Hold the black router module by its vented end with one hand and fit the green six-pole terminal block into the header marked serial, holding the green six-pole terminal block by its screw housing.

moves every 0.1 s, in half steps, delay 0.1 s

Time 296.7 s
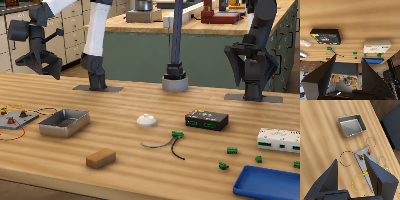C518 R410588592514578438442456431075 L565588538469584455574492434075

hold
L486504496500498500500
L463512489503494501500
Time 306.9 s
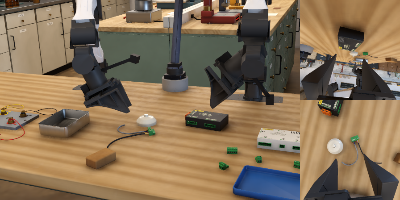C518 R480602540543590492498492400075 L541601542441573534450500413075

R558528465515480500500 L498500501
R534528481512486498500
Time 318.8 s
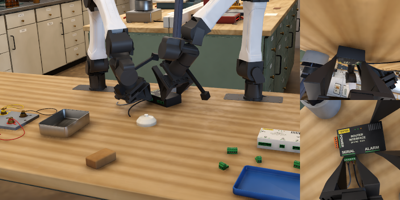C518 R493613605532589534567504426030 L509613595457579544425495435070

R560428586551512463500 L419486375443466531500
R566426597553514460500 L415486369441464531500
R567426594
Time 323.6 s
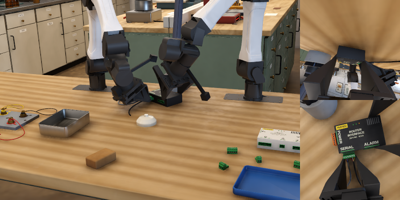C518 R491615604535589529560502420030 L509613597458577548422496438070

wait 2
R508498504501502497500 L492508475487494500500
R513494508503504495500 L483506466482492503500
R519490515508504491500 L474506451475490508500
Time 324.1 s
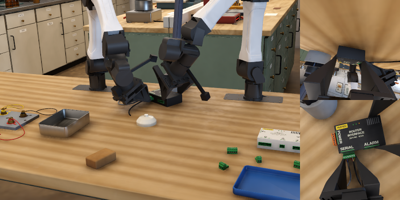C518 R491615604535589528560501420029 L509613597458577548422496438070

R528484523512504486500 L464504438468488512500
R536474528517506480500 L455504424461486516500
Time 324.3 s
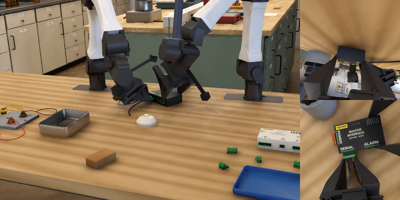C518 R492615604535589528560502420029 L509613597458577547422496438070

R542468535520506477500 L448502414455484518500
R542466535522506476500 L445502412455482518500
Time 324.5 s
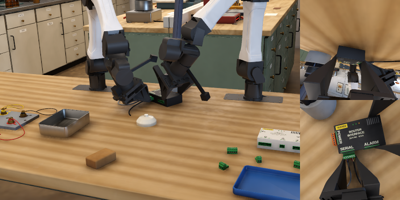C518 R492615604536589528559501420030 L509613597458578547421495438070

hold
L443500413
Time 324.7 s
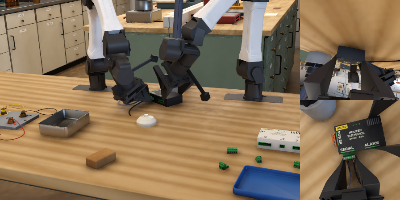C518 R493615605536589528559501419030 L509613596458578547421495439070

hold
R539464532 L443500411455480518500
R543458537525506473500 L438498404452478521500
R547452542530506468500 L434496397448476522500
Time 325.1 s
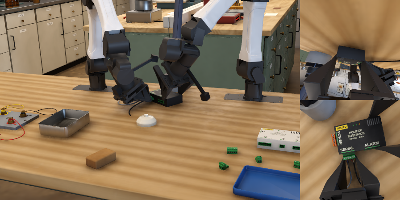C518 R493615605535589528559502419029 L509613596458578547421495439070

R553448548533506465500 L430494390445476524500
R557444554535506464500 L426492385441474527500
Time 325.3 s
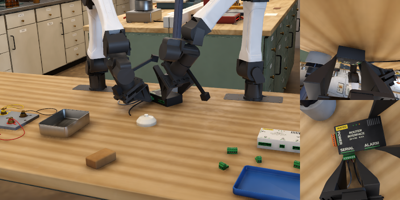C518 R493615605536589528559502419029 L509613596458578547421494439070

R559442555537506463500 L426492383441474527500
R557440554 L424490379
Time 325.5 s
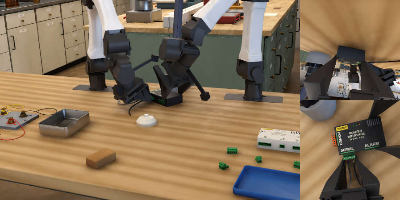C518 R493615606536589528559502419030 L510613597459578546421494439070

R556440552536506461500 L422490380
L422490380439472527500
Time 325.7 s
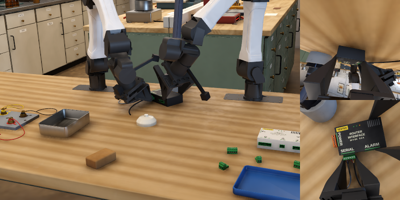C518 R494615606536589528559502419030 L510613596459578546421494439070

hold
hold
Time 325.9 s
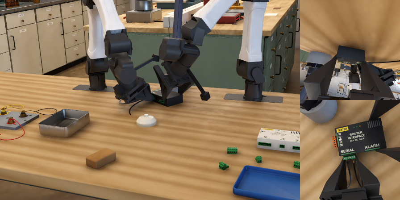C518 R494615606536589528559502419029 L510613596459579546421494439070

R540454534526504471500 L428490403454478527500
R529468520518504478500 L436490428468482525500
R519480507510502484500 L450496448476486518500
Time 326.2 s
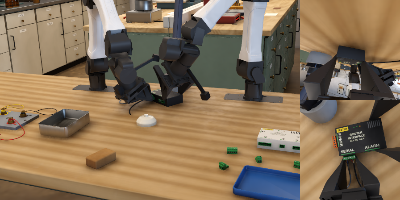C518 R494615606536589528559502419029 L510613597459578546421495439070

R507490496504500492500 L468502466487488511500
R501496491501498496500 L485506478492490502500
